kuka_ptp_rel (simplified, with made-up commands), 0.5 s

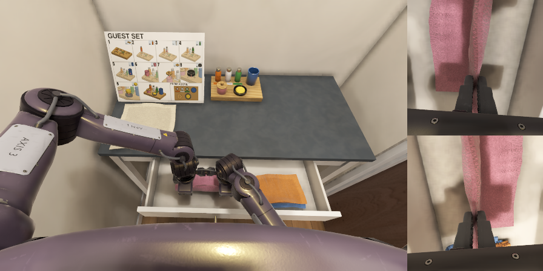R joints -11 6 -27 101 -4 -88 -57, 348 -78 751, 0 0 -100, 100 -2 0, 6. L joints 74 17 -123 94 -54 -18 74, 352 62 752, 0 1 -100, -100 3 0, 6. Torso joints 790. Base. Head 0 57. Camera 124 0 1488, 54 0 -84, 0 -100 0

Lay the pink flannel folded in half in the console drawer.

R: PTP_REL {A1 -2.56, A2 2.31, A3 -2.21, A4 -0.70, A5 0.86, A6 4.02, A7 1.80}
R: GRIP(7.5)
L: PTP_REL {A1 -2.69, A2 -0.86, A3 -2.46, A4 -0.05, A5 2.92, A6 -2.76, A7 0.53}
L: GRIP(7.5)
